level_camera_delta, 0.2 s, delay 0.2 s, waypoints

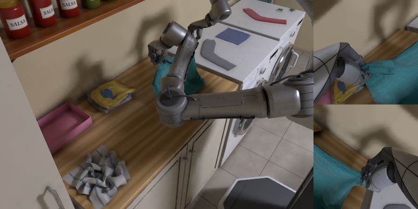R 191 707 1280, -8 100 -3, -81 -5 59, 0, tips 19 51 131, 27 61 136, 7 58 135, -11 54 132. L 10 688 1076, 1 100 8, 65 5 -76, 0, tips 19 -52 131, 22 -64 136, 6 -58 134, -11 -55 131. Base. Camera 915, 0 67 75, 100 0 0

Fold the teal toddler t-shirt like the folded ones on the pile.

R470530520499494502500t503527485i495477489m499489494r500501500 L470530530504506500501t503472483i499525489m500509495r500499500 B500500500
